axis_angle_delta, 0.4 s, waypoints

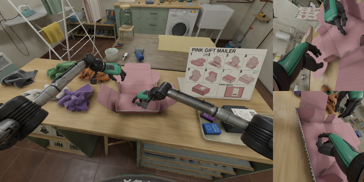R 482 -37 12, -4 -2 -100, 70 71 -4, 0, tips 32 78 95, 29 113 121, 5 40 64, -10 38 59, -22 37 54. L 633 111 97, 36 -10 -93, -10 98 -14, 26, tips 15 -26 125, 24 -67 126, 6 -67 126, -10 -40 66, -21 -39 60. Base. Head 0 46. Camera 88 -1 572, 68 0 -73, 0 -100 0

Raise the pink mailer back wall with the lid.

right position: -0.2 -0.2 -1.4; rotation: -0.79 0.62 -0.03 3.7; thumb: 0.0 0.0 0.0; index: 0.0 -0.2 0.1; middle: 0.0 0.0 0.0; ring: 0.0 0.0 0.0; little: 0.0 0.0 0.0
left position: 0.4 0.1 -0.1; rotation: -0.50 0.85 -0.16 0.1; gripper: 2.6; thumb: 0.0 0.0 0.0; index: 0.0 0.0 0.0; middle: 0.0 0.0 0.0; ring: 0.0 0.0 0.0; little: 0.0 0.0 0.0
base: 0.0 0.0 0.0
head: 0.1 0.0
